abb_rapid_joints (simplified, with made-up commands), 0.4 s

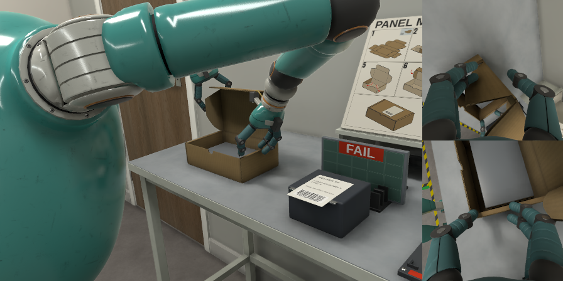R joints 104 64 -100 103 118 -40 57, 490 -87 885, 3 51 -86, 98 -19 -8, 53, tips 0 -34 145, 12 37 147, -12 34 147. L joints 96 59 -70 95 -100 74 29, 590 148 962, 33 -12 -94, 81 -47 35, 51, tips 0 35 145, 12 -34 147, -12 -34 147. Torso joints 450. Base. Camera -134 -675 1192, 61 73 -31, 75 -66 -9
T_ROB_R: MoveAbsJ [104.0,63.7,-99.7,102.6,117.5,-39.6,57.0], v10, fine, tool0;
T_ROB_R: g_MoveTo 52.6;
T_ROB_R: Set_thumb [0.0,-34.4,145.4];
T_ROB_R: Set_index [11.5,36.6,147.5];
T_ROB_R: Set_middle [-11.5,34.0,146.5];
T_ROB_L: MoveAbsJ [96.1,58.9,-70.1,95.0,-99.5,74.1,29.3], v10, fine, tool0;
T_ROB_L: g_MoveTo 51.3;
T_ROB_L: Set_thumb [0.0,34.8,145.3];
T_ROB_L: Set_index [11.5,-33.6,146.6];
T_ROB_L: Set_middle [-11.5,-33.7,146.9];
Set_torso [450.3];
Set_base [0.0,0.0,0.0];

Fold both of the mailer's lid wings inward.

T_ROB_R: MoveAbsJ [114.2,66.6,-105.4,107.1,105.9,-41.5,64.4], v150, fine, tool0;
T_ROB_R: g_MoveTo 55.3;
T_ROB_R: Set_thumb [0.0,-35.2,145.4];
T_ROB_R: Set_index [11.5,37.5,147.0];
T_ROB_R: Set_middle [-11.5,33.7,147.2];
T_ROB_L: MoveAbsJ [97.4,58.2,-72.0,93.4,-101.3,76.4,22.1], v40, fine, tool0;
T_ROB_L: Set_thumb [0.0,34.9,145.3];
T_ROB_L: Set_index [11.5,-33.5,146.7];
T_ROB_L: Set_middle [-11.5,-33.1,146.3];
Set_base [0.3,0.1,0.0];
